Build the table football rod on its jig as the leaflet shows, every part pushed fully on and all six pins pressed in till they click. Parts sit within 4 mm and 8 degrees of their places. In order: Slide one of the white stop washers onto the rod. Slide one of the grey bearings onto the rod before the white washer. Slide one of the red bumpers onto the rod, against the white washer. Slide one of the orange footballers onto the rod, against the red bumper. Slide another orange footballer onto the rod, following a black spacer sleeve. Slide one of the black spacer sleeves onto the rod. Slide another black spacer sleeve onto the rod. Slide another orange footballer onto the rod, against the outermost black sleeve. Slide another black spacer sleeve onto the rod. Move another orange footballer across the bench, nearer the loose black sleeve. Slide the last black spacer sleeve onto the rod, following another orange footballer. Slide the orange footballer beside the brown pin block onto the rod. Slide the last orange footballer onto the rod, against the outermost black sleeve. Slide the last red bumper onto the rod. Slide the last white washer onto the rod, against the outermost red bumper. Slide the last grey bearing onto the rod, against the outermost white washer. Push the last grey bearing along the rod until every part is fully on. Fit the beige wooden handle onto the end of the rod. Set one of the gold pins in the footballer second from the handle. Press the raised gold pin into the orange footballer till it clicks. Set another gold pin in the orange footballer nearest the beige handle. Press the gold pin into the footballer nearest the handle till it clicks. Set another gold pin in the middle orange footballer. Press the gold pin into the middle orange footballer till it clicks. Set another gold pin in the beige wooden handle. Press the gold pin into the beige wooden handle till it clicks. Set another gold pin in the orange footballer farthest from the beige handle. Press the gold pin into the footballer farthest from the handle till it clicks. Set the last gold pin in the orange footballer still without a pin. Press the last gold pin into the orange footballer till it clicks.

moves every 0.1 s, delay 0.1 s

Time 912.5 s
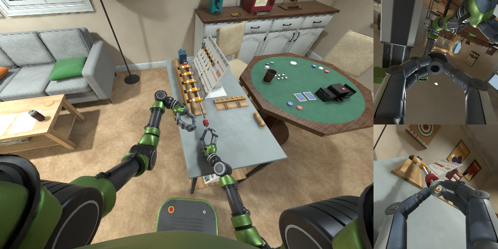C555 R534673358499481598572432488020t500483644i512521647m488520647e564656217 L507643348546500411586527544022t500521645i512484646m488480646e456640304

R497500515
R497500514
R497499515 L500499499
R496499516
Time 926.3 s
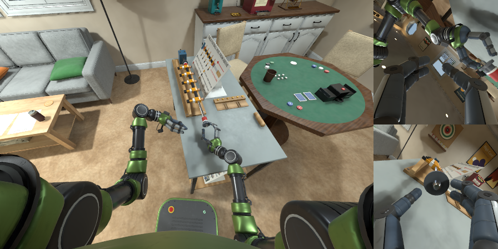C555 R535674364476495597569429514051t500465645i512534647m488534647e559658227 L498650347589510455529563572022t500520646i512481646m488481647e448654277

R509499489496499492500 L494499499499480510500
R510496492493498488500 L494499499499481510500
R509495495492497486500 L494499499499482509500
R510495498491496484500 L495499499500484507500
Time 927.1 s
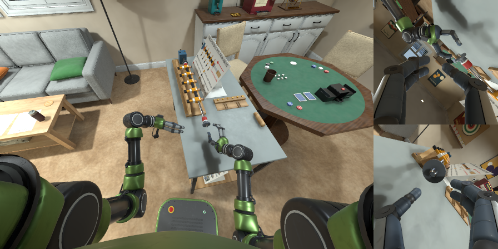C555 R543673361467517593544416531052t500465646i512534647m488534647e558658228 L495650348596527490489566574022t500520646i512481646m488481647e448658263

R520503523499471482500
R516504527503470484500
R510504526505473488500
R505502519504481492500
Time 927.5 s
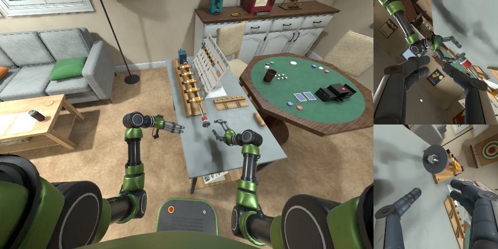C555 R548674368444527578514410541052t500465646i512534647m488534647e561659247 L495650348596527490489566574022t500520646i512481646m488481647e448658262

hold
R500500503501496498500
hold
R500499499
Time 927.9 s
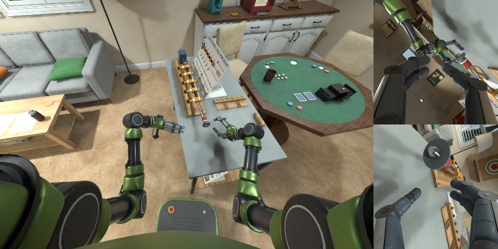C555 R549675372435528571504408540052t500465646i512534647m488534647e563658257 L495650348596527490489566574022t500520646i512481646m488481647e448658262

hold
B500499500
B502492497
B506478492
B510462487
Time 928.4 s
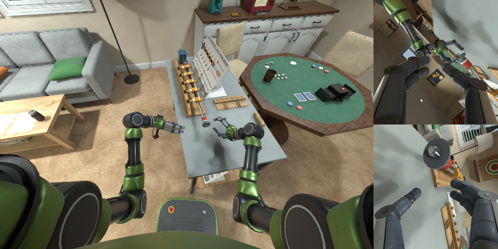C555 R549675372436528571504408540052t500465646i512534647m488534647e564658257 L495650348596527490489566574022t500520646i512481646m488481647e449658262

B513450483
B514444480
B515444479
B514449481
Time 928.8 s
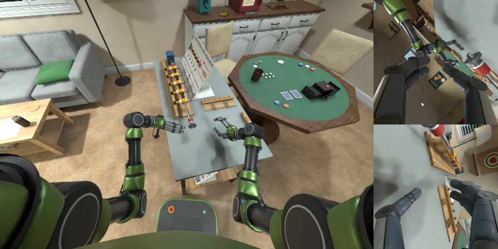C555 R549675372436528571504408540052t500465646i512534647m488534647e563658257 L495650348596527490489566574022t500520646i512481646m488481647e448658262

B511460486
B506475491
B502490496
hold
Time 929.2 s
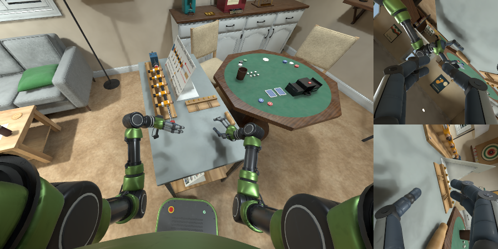C555 R547675372435528571504408540052t500465646i512534647m488534647e561658256 L493650348596527490489566574022t500520646i512481646m488481647e446658261

hold
hold
hold
hold
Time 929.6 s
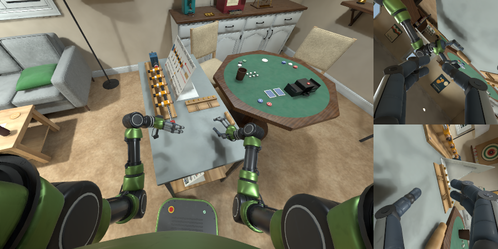C555 R549675372436528571504408540052t500465646i512534647m488534647e564658257 L495650348596527490489566574022t500520646i512481646m488481647e449658262

hold
hold
R499499499
hold
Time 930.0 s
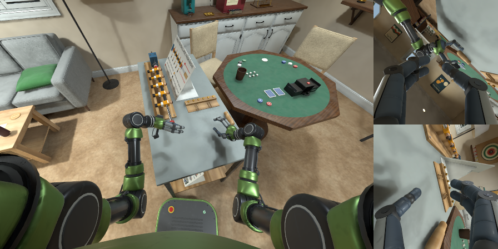C555 R549675372436528571504408540052t500465646i512534647m488534647e563658257 L494650348596527490489566574022t500520646i512481646m488481647e448658262

hold
hold
R503499503501498496500t500502500i500499500m500499500 L500500499499498502500
R506498507502495492500t500506499i500496500m500496500 L499501498498494504500
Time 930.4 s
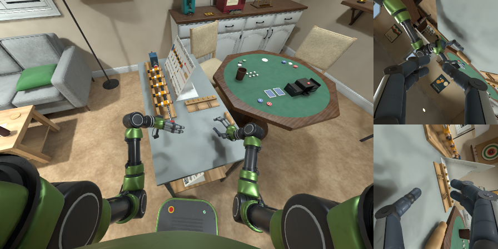C555 R549675372436528571504408540052t500465646i512534647m488534647e563658257 L494650348596527490489566574022t500520646i512481646m488481647e448658262

R511497514504492485500t500502500i500498500m500498500 L498503497496490507500
R516496519506488479500 L497506497495486509500
R521495525507484471500 L497508496493481512500
R524494528506481465500t500499500 L497509496493477514500
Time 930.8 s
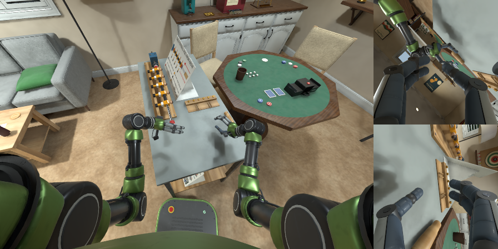C555 R552675376434534567488407536047t500468646i512532647m488532647e565657263 L494651348594533498478568570022t500520646i512481646m488481647e449659259

R523492528504479462500 L496510496492475515500
R522491526502478461500 L495511496493474516500
R520490522500477462500 L493512496493473516500
R519491520497476462500 L493513496494473516500
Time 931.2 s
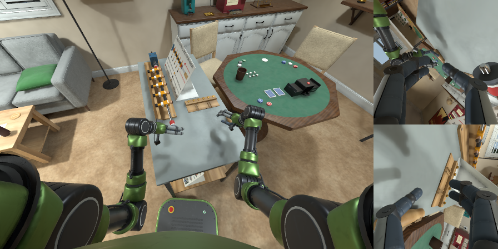C555 R560673385439557554444420521048t500467646i512532647m488532647e567652278 L492655347585549520449568553022t500520646i512481646m488481647e449659252

R517492518493475464500 L492515497496473516500
R517495517490474465500 L493517498498473516500
R516499516486474466500 L493519499501473516500
R516503515485474467500 L493520501504473516500
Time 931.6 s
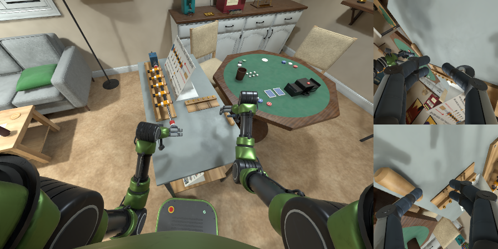C555 R566672392455583534413452503048t500467646i512532647m488532647e566645292 L490660347565565541424558529022t500520646i512481646m488481647e449659248

R515505513485476468500 L493520503507475515500
R514507510486478471500 L494519505509478514500
R512507508488481475500 L495516506509482512500
R509506505491486481500 L497512506507487509500
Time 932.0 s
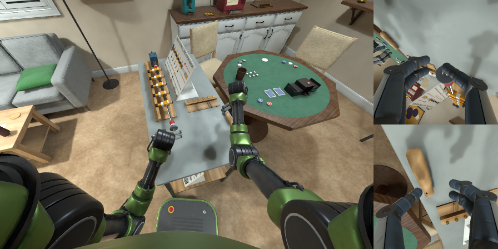C555 R572674396483598509403485481048t500467646i512532647m488532647e561636303 L487667348537571560409542507022t500520646i512481646m488481647e447659244

R505503503495491489500 L498507504505492505500
hold
hold
hold
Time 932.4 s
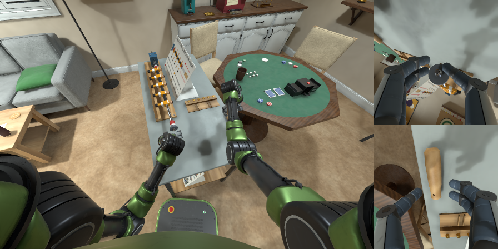C555 R575675397500600500405499469048t500467646i512532647m488532647e559633306 L486671350524569569406534498022t500520646i512481646m488481647e447659244

R502498493501501499500 L500500499
R504497488
R506499482501501498500
R507501481
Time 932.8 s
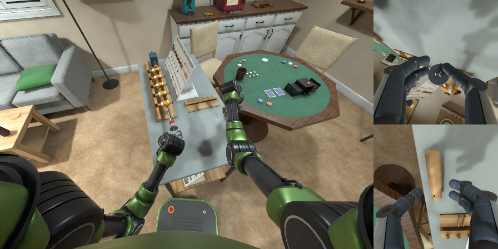C555 R576675396500600500405500469048t500467646i512532647m488532647e559635305 L486671351524569569406534498022t500520646i512481646m488481647e447659244

R505502485500501499500
hold
hold
hold
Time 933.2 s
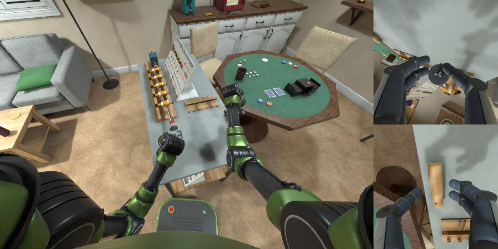C555 R578675391502600501405502470048t500467646i512532647m488532647e559638301 L486671351524569569406534498022t500520646i512481646m488481647e447659245

hold
R500499499
R500503499 L499499501
R499510499 L498500506
R499518499 L496500511
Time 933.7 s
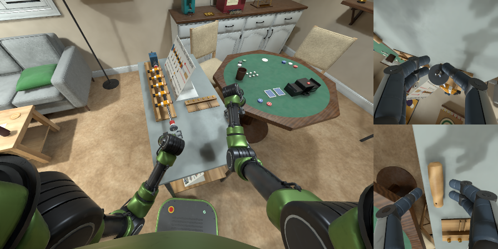C555 R578676391502600501405502470048t500467646i512532647m488532647e560638301 L486671351524569569406534498022t500520646i512481646m488481647e447659245

R499524499 L495500515
R500524500 L494499520
R500521499 L492500527
R500514499 L489499536
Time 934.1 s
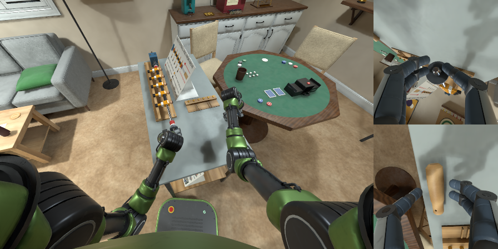C555 R578683391502600500405502470048t500467646i512532647m488532647e559639300 L484671355524569569406535498022t500520646i512481646m488481647e449659247

L485499546
L483499555
L481499560
L481499562
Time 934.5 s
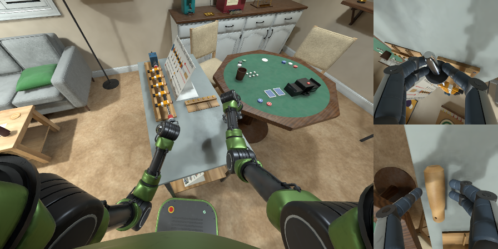C555 R578687391502600501405502470048t500467646i512532647m488532647e559639300 L480671370524569569406535498022t500520646i512481646m488481647e453659258

L481499561
L482499557
L483499553
L485498548
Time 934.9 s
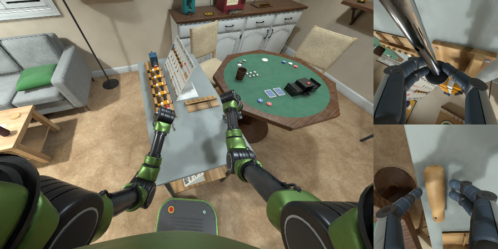C555 R578687391502600501405502470048t500467646i512532647m488532647e559639299 L473671391524569569406535498022t500520646i512481646m488481647e456655274

L487498543
L488498537
L490499531
L492499525
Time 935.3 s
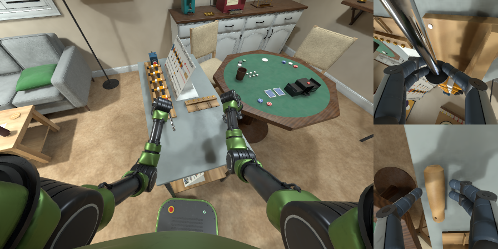C555 R578687391502600501405502470048t500467646i512532647m488532647e559640299 L469671406524569569406535498022t500520646i512481646m488481647e456650286

L494499519
L496499513
L497499508
hold
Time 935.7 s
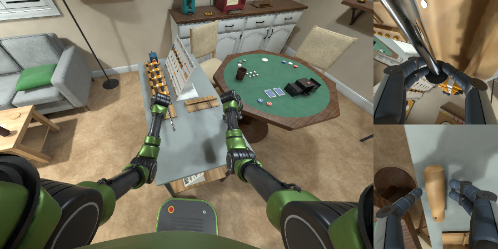C555 R578686391502600501405502470048t500467646i512532647m488532647e559640299 L466671414524569568406534498021t500520645i512481646m488481647e456647293

hold
Lt500502501
L499498504t500503501
hold
Lt500504501
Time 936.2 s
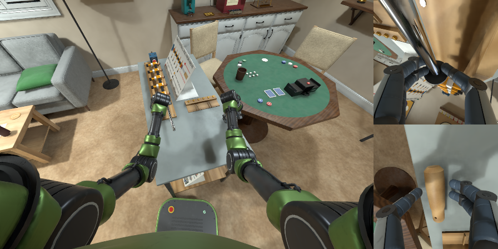C555 R578686391502600501405502470048t500467646i512532647m488532647e559639300 L466671415524569568406534497020t500518645i512481646m488480647e456647294

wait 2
Lt500505502m500501500
R500500501
hold
Lt500505502
hold
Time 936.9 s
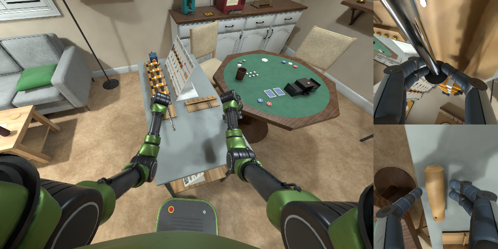C555 R578686392502600501405502470048t500467646i512532647m488532647e559639300 L466671415524569568406534497021t500519645i512481646m488481647e456647294

Lt500506502
hold
L499500500500500500500m500501499
hold
Lt500506502
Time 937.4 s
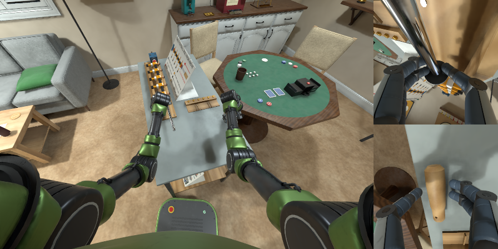C555 R578687392502600501405502470048t500467646i512532647m488532647e559639300 L466671414524569568406535497021t500519645i512481646m488481646e456647294

L499500500t500506502
hold
L499499499500500500500m500500501
Lm500499501
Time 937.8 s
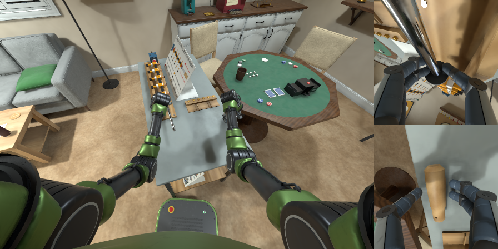C555 R578687391502600501405502470048t500467646i512532647m488532647e559639300 L466671414524570568406535497022t500521646i512481646m488482646e456647294

Lt500505501
hold
L500499499500500500500t500501500
Lt500499499
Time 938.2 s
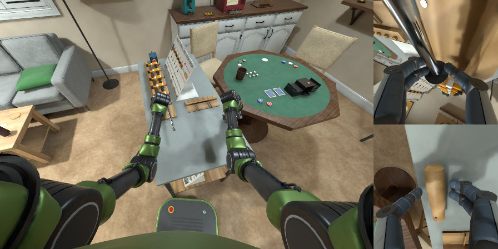C555 R578687391502600501405502470048t500467646i512532647m488532647e560639299 L466671414524570568406535497025t500524647i512481646m488481647e456647293

hold
Lt500498499
Rt500503500i500497500m500497500 Lt500501499i500496500m500497500
Rt500506500i500495500m500495500 Lt500504500i500494501m500494500
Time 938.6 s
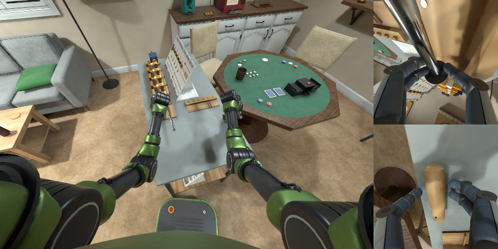C555 R578687391502600501405502470048t500467646i512532647m488532647e560639299 L466671414524570567406535497024t500522646i512481646m488481647e456647293

Ri500495500m500495500 Li500494500
Rt500506500i500495500m500495500
Rt500506500i500495500m500495500
Rt500506500i500495500m500495500
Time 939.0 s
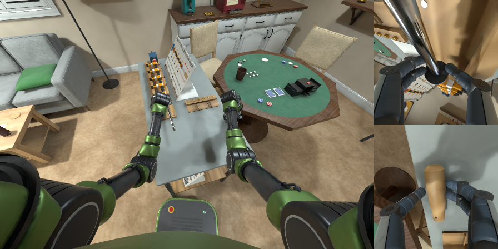C555 R578687391502600501405502470035t500474646i512526647m488526647e560639299 L466671414524570567406535497034t500526646i512475646m488475647e456647293

Rt500506500i500495500m500495500
Rt500506500i500495500m500495500
Rt500505498i500496499m500496499
Rt500511495i500492497m500492497
R500499499t500516493i500487495m500487495
